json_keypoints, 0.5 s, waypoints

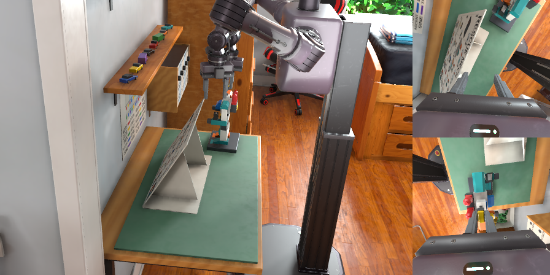R 322 -197 279, 0 0 -100, 100 -5 0, 15. L 354 78 339, 0 0 -100, -94 -34 0, 60. Base. Camera 245 1660 954, 8 -89 -45, -99 -11 4
{"right": {"points": [321.8, -197.1, 399.4, 304.2, -196.0, 279.4, 339.5, -197.6, 279.4]}, "left": {"points": [354.0, 78.0, 459.1, 316.3, 64.6, 339.2, 391.1, 91.6, 339.0]}, "base": [0.0, 0.0, 0.000]}

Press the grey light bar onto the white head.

{"right": {"points": [321.1, -195.6, 390.7, 305.9, -195.1, 270.7, 335.8, -196.6, 270.7]}, "left": {"points": [354.3, 78.0, 458.9, 316.6, 64.6, 339.0, 391.4, 91.6, 338.9]}}
